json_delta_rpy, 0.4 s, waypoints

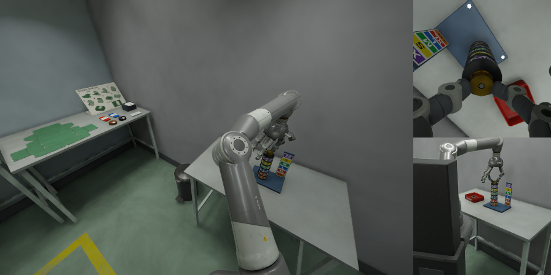R 657 -162 1029, -1 3 -100, -35 94 3, 24, tips 0 -26 175, 30 95 176, 0 21 177, -30 95 177. Base. Camera 29 161 1544, 82 4 -58, 4 -100 0

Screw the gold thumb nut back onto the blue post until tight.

{"arm": {"position": {"x": -4.4, "y": -2.0, "z": 1.5}, "rotation": {"roll": 0.0, "pitch": 0.5, "yaw": 0.0}, "grip": 0.20, "thumb": {"thumb_x": 0.0, "thumb_y": -4.4, "thumb_z": 0.5}, "index": {"index_x": 0.0, "index_y": -0.4, "index_z": 0.2}, "middle": {"middle_x": 0.0, "middle_y": 4.0, "middle_z": 0.4}, "ring": {"ring_x": 0.0, "ring_y": -0.1, "ring_z": 0.1}}, "base": {"forward": -0.1, "left": 0.0, "turn_left": 0.0}}
